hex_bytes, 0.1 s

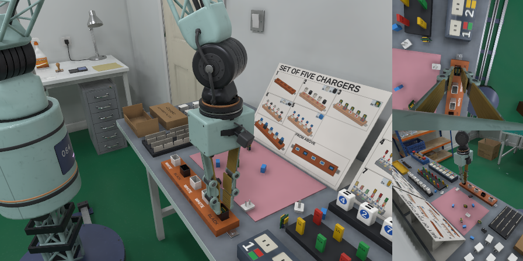R 39 470 541, 0 100 0, -88 0 -47, 24. Base. Camera 536, -2 45 89, 100 5 0

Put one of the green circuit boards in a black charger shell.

800800800800800800DAA800800800
